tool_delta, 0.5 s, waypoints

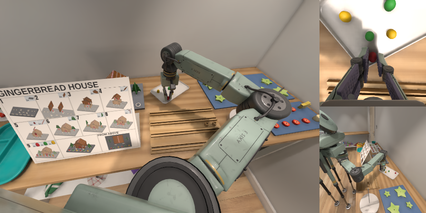R 48 455 462, 0 100 0, 99 0 15, 16. Base. Head 13 50. Camera 1341, 0 77 64, 100 0 0

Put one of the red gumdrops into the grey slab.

R515342384500500514498 B500500500
